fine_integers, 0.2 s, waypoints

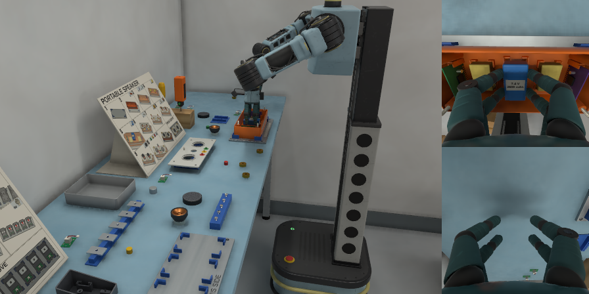R 382 -333 79, 13 0 -99, 4 100 0, 46, tips 19 -31 131, 19 31 131, -19 31 131, -19 -31 131. L 345 -23 50, -1 1 -100, 0 -100 -1, 31, tips 19 23 130, 19 -23 131, -19 -23 131, -19 24 131. Base. Camera 113 1586 597, 21 -90 -39, -97 -22 -1
38174,-33305,7909,655,30086,9,4576,1878,-3084,13110,1857,3112,13073,-1857,3102,13080,-1857,-3076,13081,34514,-2328,5004,-31319,-34,127,3067,1861,2345,13021,1857,-2342,13063,-1857,-2340,13066,-1857,2352,13062,0,0,0

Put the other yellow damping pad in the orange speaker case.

38161,-33330,7907,656,30083,8,4592,1877,-3081,13114,1857,3177,13081,-1857,3133,13084,-1857,-3158,13086,34539,-2348,4155,-31316,-37,131,1578,1861,-541,11755,1857,2226,9882,-1857,2224,9989,-1857,-2065,10356,-3,0,-1
